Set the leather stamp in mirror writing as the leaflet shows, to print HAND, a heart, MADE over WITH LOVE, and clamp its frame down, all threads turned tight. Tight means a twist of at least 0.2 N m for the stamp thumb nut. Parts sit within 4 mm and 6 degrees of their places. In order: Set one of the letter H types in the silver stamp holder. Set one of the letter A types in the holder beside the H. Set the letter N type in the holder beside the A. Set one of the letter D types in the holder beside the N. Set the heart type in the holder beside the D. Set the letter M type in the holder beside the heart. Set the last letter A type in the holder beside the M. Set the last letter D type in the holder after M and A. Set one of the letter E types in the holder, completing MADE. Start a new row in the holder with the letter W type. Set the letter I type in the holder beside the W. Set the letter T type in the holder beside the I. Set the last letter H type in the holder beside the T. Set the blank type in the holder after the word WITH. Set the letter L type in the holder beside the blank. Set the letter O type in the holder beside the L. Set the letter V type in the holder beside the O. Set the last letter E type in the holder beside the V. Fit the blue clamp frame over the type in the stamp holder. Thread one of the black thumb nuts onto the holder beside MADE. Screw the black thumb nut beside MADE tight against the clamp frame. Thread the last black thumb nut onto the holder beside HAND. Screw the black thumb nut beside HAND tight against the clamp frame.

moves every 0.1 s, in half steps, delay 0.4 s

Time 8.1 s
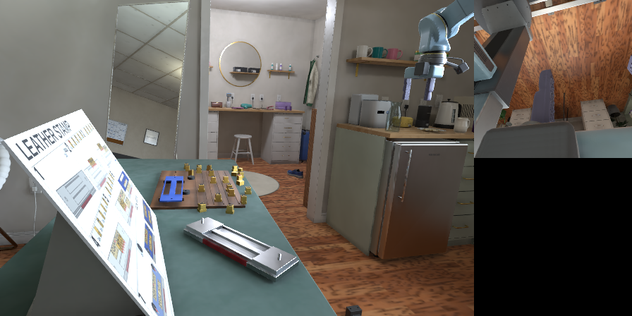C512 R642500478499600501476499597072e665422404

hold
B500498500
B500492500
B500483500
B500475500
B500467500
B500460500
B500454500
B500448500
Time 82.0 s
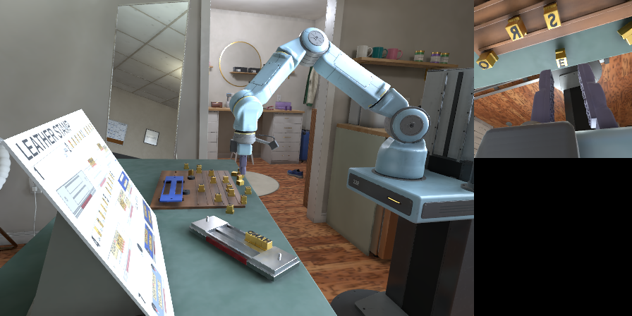C512 R507562480500600500485500599025e561462519

R498540538500488500500
R500532515
R499520503
R500508500500500500500
hold
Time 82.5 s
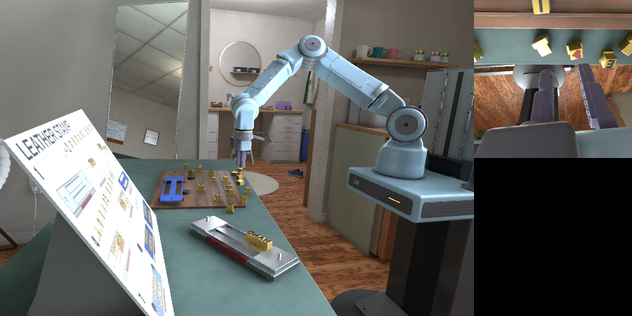C512 R506567505500600500460500592025e563466534

hold
hold
R497508503
R496516506500498500500
R497524508
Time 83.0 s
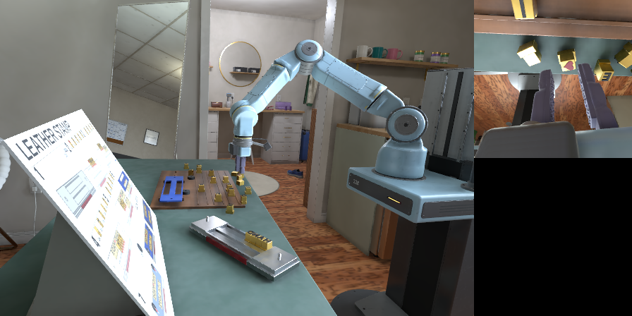C512 R506570506500600500459500591025e563467534

R496524506
R497520503
R499514503500500500475
R501508502
hold
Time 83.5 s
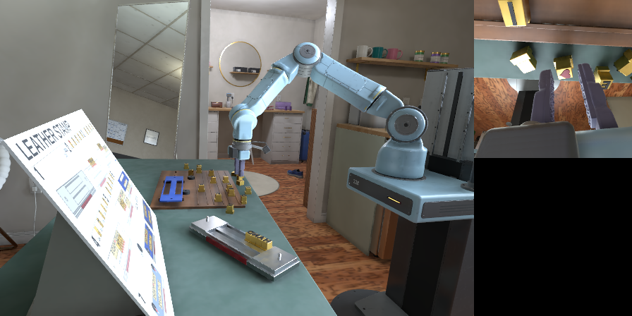C512 R505575507500600500458500591025e561470534

hold
hold
hold
R500498500
R500484500
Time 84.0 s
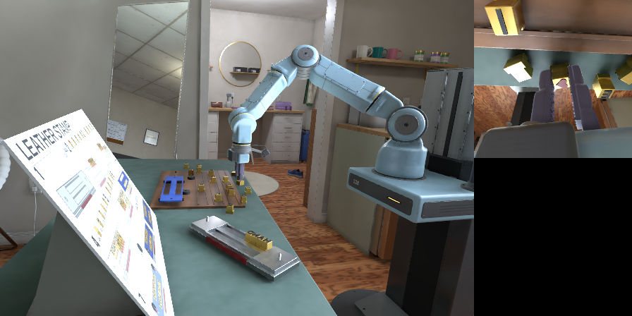C512 R505577508500600500458500591015e560471535

R499464498
R500434489500504500500
R500416474500508500500e527454487
R501436435500520500500e509466464
R500472398499532498500
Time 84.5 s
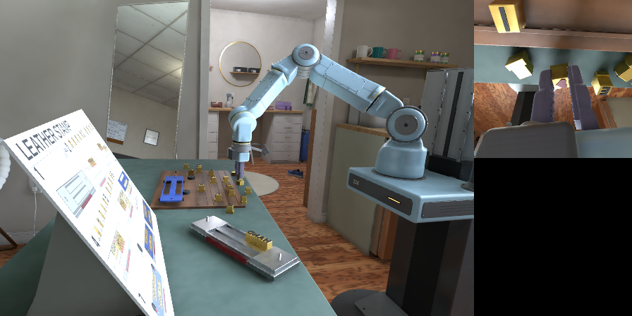C512 R505573508500600500458500591015e562469534

R497494375499538498500
R498500377500538500500
R500500376501538502500e477506414
R500500376500540500500e479510415
R498500377500540500500e481514413
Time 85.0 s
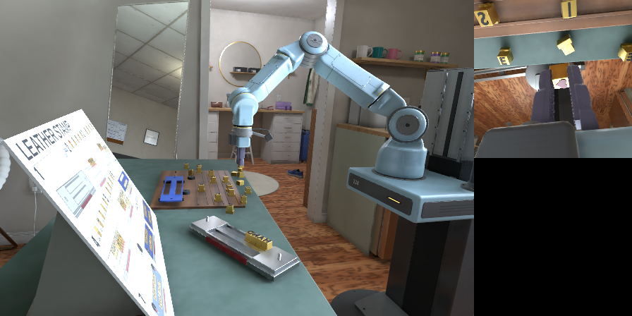C512 R505560487500600500479500598015e562461522

R499500374500538500500e483516409
R499500374500538500500e487520408
R499498374501540502500e491524406
R498500377501540502500
R499500374500538500500
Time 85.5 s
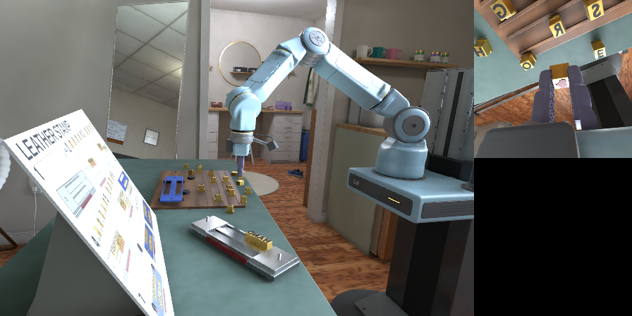C512 R505560454500600500515500599015e557464498

R500500376500538500500
R499502374498538501500
R500504381498538501500
R497508390501534502500
R498526418501526502500
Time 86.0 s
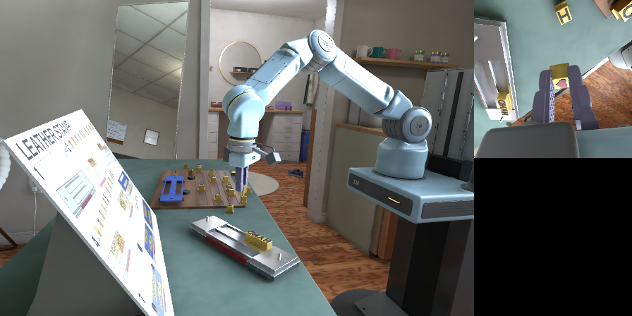C512 R505560420500600500550499586015e556472471

R499544452498516501500e497552462
R499542481e493536488
R500528494e494520496
R502514499e496508500
hold
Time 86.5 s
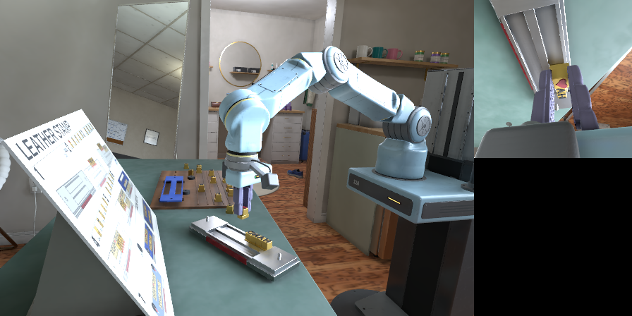C512 R504565395500600500572500569015e557487451

hold
hold
R503506497502500499500
R506512493
R507516495
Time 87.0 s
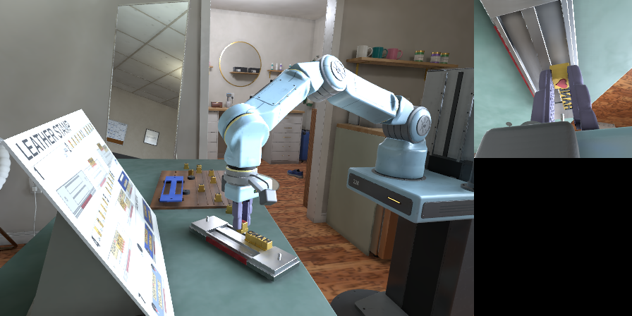C512 R504569394500600499572500569015e557490450

R502514499
R502512499
R503510497
R503506497
R503502497
R503502497
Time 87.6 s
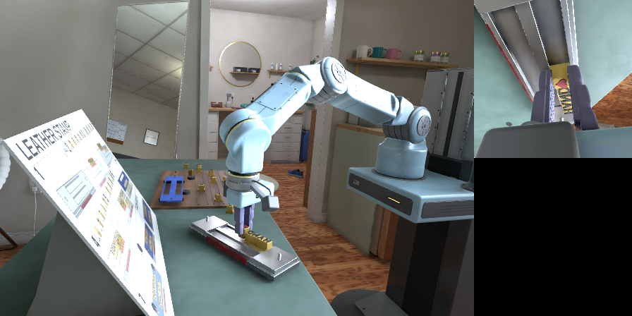C512 R505573393500600500572500569015e557492449

hold
hold
R501504497500502500510
R501504497500502500506
R502502499
hold
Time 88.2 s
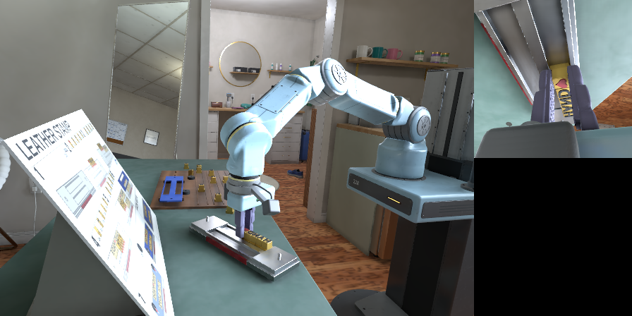C512 R506573393500600500572500569015e557492449

R498496501
R496490502
R496480502
R498470501
R497460514500490500500
